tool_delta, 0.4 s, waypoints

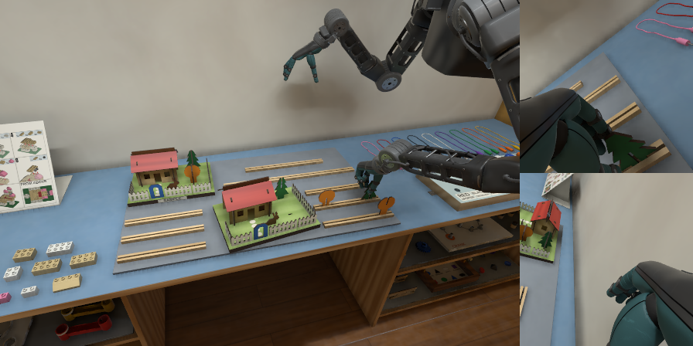R 160 348 1154, 0 100 0, -96 0 26, 96, tips 15 -12 123, 21 106 124, 4 106 125, -13 107 122. L 375 627 825, 0 100 0, 24 0 -97, 20, tips 15 -30 125, 23 -64 126, 6 -64 125, -10 -40 67. Base. Camera 705, 0 57 82, 100 0 0

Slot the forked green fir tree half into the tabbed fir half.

R500500500 L500500510500500500499t500500500i500501500m500501499r500500500 B500500500
